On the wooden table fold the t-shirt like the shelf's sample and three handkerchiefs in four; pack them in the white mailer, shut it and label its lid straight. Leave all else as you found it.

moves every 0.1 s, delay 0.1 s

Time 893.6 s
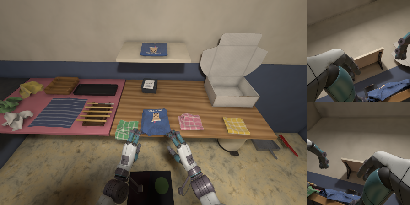C543 R523669352449528581498405531067t521514653i530602654m506602654e581658195 L484668353527530591501595468067t521486653i530398654m506398654e417657197 E500543

R495521499517502500500 L516524496517497502500
R494520502516502499500e480507521 L515523499516497502500
R494518507513501499500e494506528 L514521505513497501500
R496515515510500499500e505504534 L512518513510498501500
R497513523e507503536 L510515522
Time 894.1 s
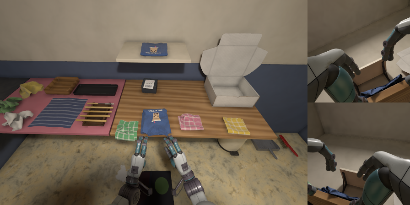C543 R520678354451506587498400505067t521514653i530602654m506602654e573661206 L491678354521506598499600494067t521486653i530398654m506398654e424660210 E500543

R498508530501500500500e503501535 L507509530
R499505532 L504505533
R499503533 L502503534
R500502534 L500502534
R501500533 L500500532
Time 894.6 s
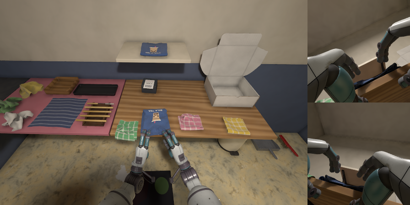C543 R519681371451504587498400504067t521514653i530602654m506602654e572662225 L493681371521505598499600496067t521486653i530398654m506398654e430661227 E500543

R501500527 L500500526
R500500518 L501500518
R500500508 L500500508
hold
hold
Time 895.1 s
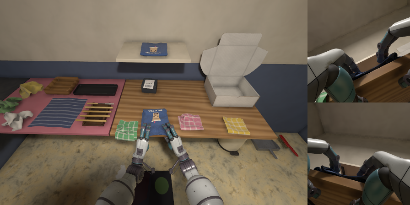C543 R520681379451505587498400504067t521514653i530602654m506602654e571661233 L494681379521505598499600495067t521486653i530398654m506398654e432661234 E500543

hold
L500500501
hold
R500500501 L499500501
R499501501
